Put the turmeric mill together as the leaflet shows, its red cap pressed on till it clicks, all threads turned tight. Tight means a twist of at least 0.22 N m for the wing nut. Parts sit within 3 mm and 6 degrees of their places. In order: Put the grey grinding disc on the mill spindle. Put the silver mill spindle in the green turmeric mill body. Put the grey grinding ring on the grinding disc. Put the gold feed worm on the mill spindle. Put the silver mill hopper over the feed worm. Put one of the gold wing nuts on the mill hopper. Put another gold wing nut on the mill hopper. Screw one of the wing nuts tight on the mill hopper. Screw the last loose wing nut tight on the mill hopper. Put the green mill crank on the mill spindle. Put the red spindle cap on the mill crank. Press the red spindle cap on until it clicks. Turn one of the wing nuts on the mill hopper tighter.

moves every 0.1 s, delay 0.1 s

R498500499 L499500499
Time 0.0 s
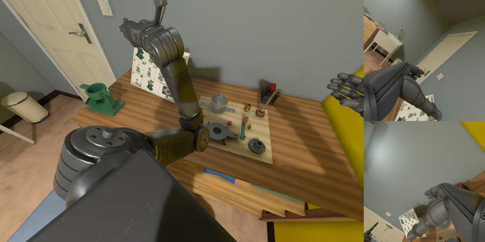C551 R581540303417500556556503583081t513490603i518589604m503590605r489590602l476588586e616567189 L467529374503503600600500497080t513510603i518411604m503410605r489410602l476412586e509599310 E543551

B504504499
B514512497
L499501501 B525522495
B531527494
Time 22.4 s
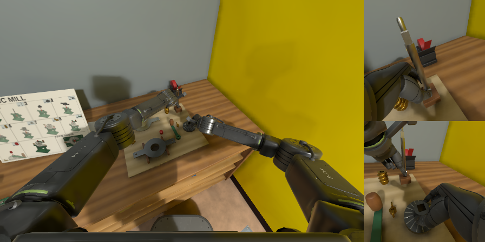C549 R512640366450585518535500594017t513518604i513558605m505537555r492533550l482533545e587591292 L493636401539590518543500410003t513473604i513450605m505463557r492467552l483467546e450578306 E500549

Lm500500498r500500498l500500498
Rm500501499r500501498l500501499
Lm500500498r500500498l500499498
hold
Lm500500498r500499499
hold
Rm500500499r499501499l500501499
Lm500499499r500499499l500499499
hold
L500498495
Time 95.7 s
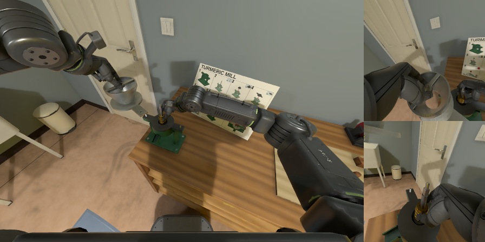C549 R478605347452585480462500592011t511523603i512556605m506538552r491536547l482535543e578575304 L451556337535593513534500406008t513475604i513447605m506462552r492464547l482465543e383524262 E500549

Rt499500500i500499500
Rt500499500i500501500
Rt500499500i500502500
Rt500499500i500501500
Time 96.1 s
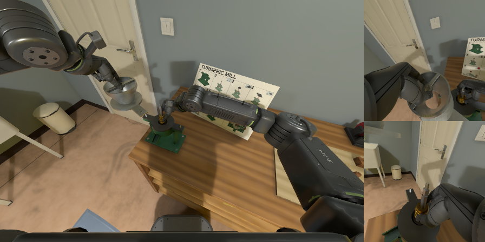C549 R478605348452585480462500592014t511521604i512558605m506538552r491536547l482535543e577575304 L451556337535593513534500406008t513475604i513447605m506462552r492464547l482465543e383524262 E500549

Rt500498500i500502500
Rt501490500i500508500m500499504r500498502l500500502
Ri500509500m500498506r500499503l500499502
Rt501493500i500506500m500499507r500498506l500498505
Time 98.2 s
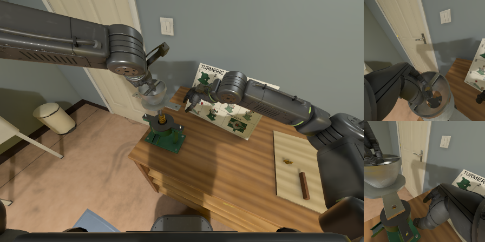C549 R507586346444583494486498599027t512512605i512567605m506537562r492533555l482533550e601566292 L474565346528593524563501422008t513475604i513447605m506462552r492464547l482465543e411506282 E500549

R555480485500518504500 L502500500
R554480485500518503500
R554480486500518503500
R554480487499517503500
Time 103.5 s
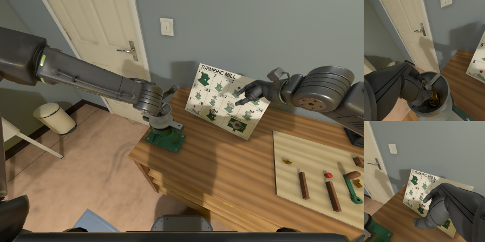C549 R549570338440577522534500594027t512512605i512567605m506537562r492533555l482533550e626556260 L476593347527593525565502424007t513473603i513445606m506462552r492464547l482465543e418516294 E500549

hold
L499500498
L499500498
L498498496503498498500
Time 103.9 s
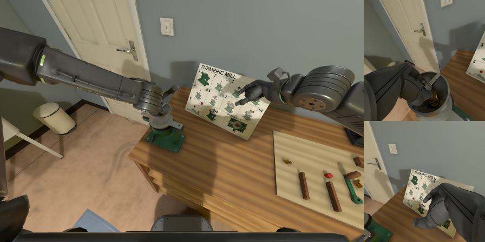C549 R549570337440577522534500594027t512512605i512567605m506537562r492533555l482533550e626556259 L476593347527593525565502424007t513473603i513445606m506462552r492464547l482465543e418516294 E500549

L497497496504498496500
L498496498505498496500
L499497499504498497500t506465480i509542473
hold
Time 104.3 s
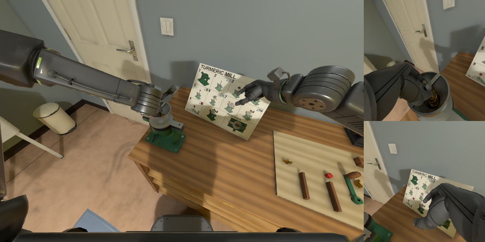C549 R549570337440577521534500594027t512512605i512567605m506537562r492533555l482533550e626556259 L476592347529591529567503425007t513473603i513445606m506462552r492464547l482465543e417516294 E500549

hold
hold
hold
L499499498500501501500
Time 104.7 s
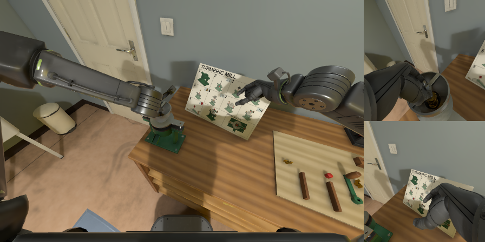C549 R549570337440577521534500594027t512512605i512567605m506537562r492533555l482533550e626556259 L476592347530590531568503426007t513473603i513445606m506462552r492464547l482465543e417516294 E500549

L500500498499502504500
L501501498498502505500
L501503498
L500504499
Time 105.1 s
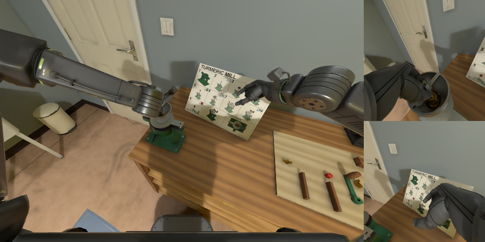C549 R549570337440577522534500594027t512512605i512567605m506537562r492533555l482533550e626556259 L477592347527592530566505425007t514473603i513445606m506462552r492464547l482465543e418516294 E500549

L499505499
L499505499
L498505499
L498506498
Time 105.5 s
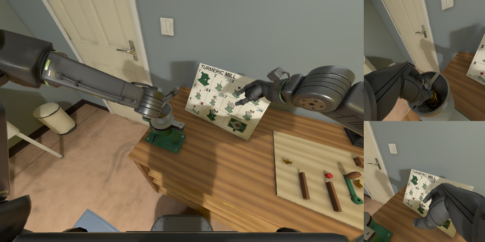C549 R549570337440577522534500594027t512512605i512567605m506537562r492533555l482533550e626556259 L477594347526592529566505425007t514473603i513445606m506462552r492464547l482465543e419517295 E500549

L499507498
L500507498t504467481i510543472
L499499499
L499498499
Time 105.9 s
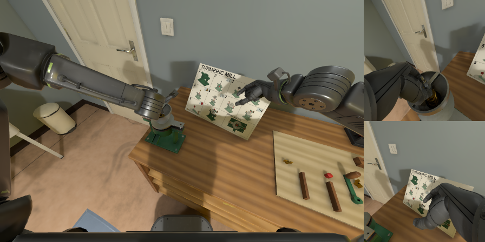C549 R549570337440577522534500594027t512512605i512567605m506537562r492533555l482533550e626556259 L477596347526592530566505425006t515471603i513444606m506462552r492464547l482465543e419518296 E500549

hold
hold
hold
Lt504469483i511545471
hold
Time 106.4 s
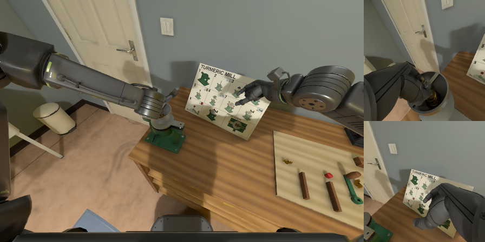C549 R549570337440577522534500594027t512512605i512567605m506537562r492533555l482533550e626556259 L476595347526592529566505425006t514471602i512444606m506462552r492464547l482465543e419518296 E500549

L500498499500502502500
L500496499499503503500
hold
L499497498
L499498498500500501500
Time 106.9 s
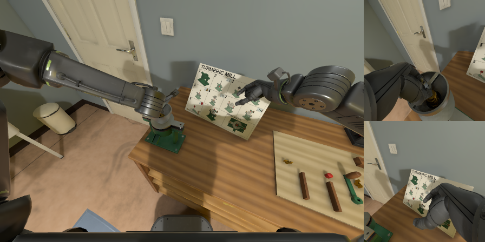C549 R549570337440577521534500594027t512512605i512567605m506537562r492533555l482533550e626556259 L477594347524593528564506423006t514472603i512444606m506462552r492464547l482465543e419517295 E500549

hold
hold
hold
hold
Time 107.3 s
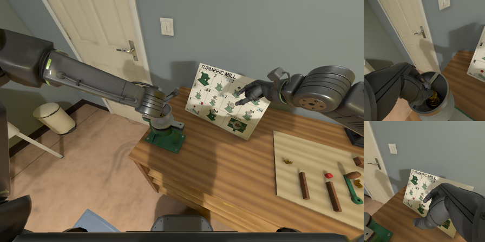C549 R549570337440577522534500594027t512512605i512567605m506537562r492533555l482533550e626556259 L477594347524593527564507423006t514472603i512444606m506462552r492464547l482465543e420517295 E500549

L499500498501500502500
L499501497t503468483
L499503498
L499504498
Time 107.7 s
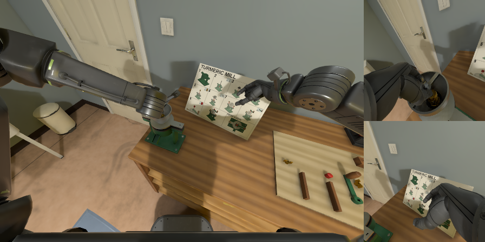C549 R549570337440577522534500594027t512512605i512567605m506537562r492533555l482533550e626556259 L477595347522593528564508423006t514472603i512444606m506462552r492464547l482465543e420517296 E500549

L498505499
L498505499
L498505499
L498504499
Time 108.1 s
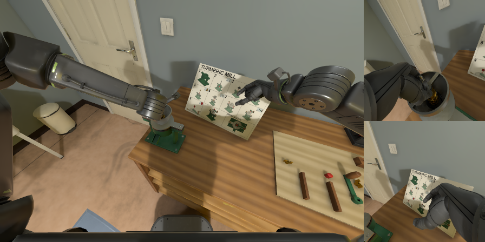C549 R549570337440577522534500594027t512512605i512567605m506537562r492533555l482533550e626556259 L477596347522593528564508423006t513472603i512444605m506462552r492464547l482465543e421518296 E500549

hold
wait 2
L498500499t502475489i507533484
L499499499t500492498i502511497
Lt500501500i500499500
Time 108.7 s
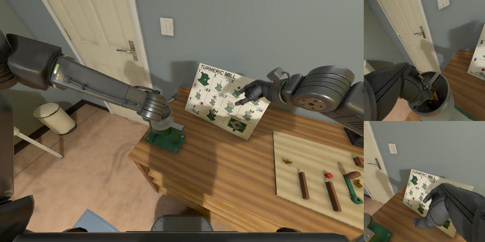C549 R549570337440577522534500594027t512512605i512567605m506537562r492533555l482533550e625556259 L476597347522593528564508423007t514474604i513446605m506462552r492464547l482465543e420518297 E500549

L499498498i500498500
L497492496t500501500i500498500
L495483493t500501500i500498500e496490492
L491473490t500507500i500494500m500501502r500500501l500500501e488484485
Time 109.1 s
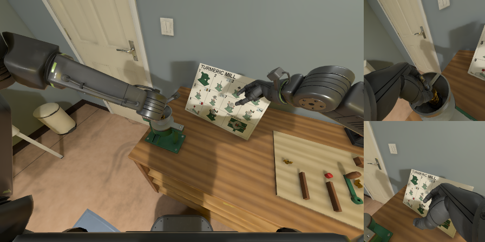C549 R549570337440577521534500594027t512512605i512567605m506537562r492533555l482533550e626556259 L476595346522593528564508423011t513476604i513443606m506462552r492464547l482465543e420518296 E500549

L486466488500502498500t500509500i500493500m500501505e479483478
L477466488501506494500i500495500r500502505l501502504
L468470488502510490500m499500505r500501503l500501503e438509462
L462475488503513487500t499501501m499500505l501502503e424531456
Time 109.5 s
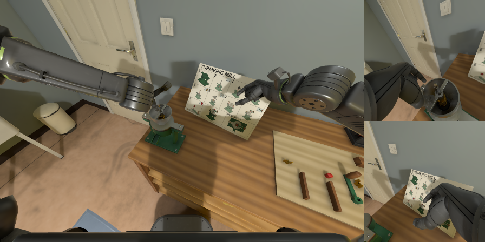C549 R549570337440577521534500594027t512512605i512567605m506537562r492533555l482533550e625556259 L471584343527592528561506421022t513484604i513436606m506463557r492465550l482466545e412512288 E500549

L459477489504515485500r500501503l501501502e424548450
L459478489505515485500m500500503l501501502e431557445
L460479490505514486500e446555444
L464482491504512487500r500500502l500500501e462545449
